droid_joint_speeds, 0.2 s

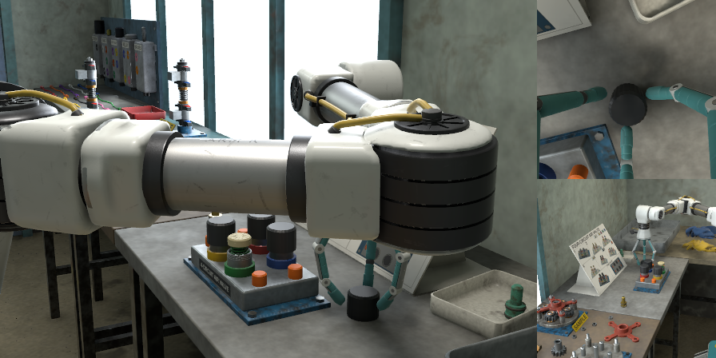R joints 103 50 -86 125 93 -94 -147, 543 -164 30, 0 0 -100, -75 -66 0, 54, tips 0 -34 199, 29 17 199, -29 17 199. Torso joints 202. Camera -18 -870 433, 48 84 -25, 87 -50 0

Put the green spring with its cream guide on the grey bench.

[0.21, -0.04, 0.18, -0.06, 0.31, -0.21, 0.01, 0.69, 0.000, 0.000, 0.000, 0.000, 0.000, 0.000, 0.000, 0.000, 0.000, 0.000]
